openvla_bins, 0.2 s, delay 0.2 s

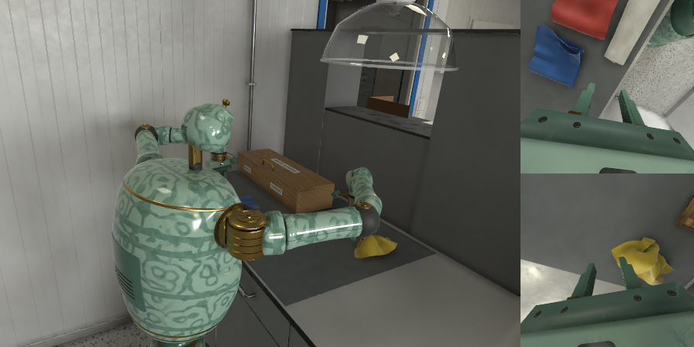R 340 216 1314, 2 93 36, 44 -33 83, 42. L -183 53 1593, -4 94 34, -74 20 -64, 44. Base. Camera 1644, 5 -94 -34

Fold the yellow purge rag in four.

134 137 136 125 151 141 98 128 128 128 128 128 128 102 128 128 128
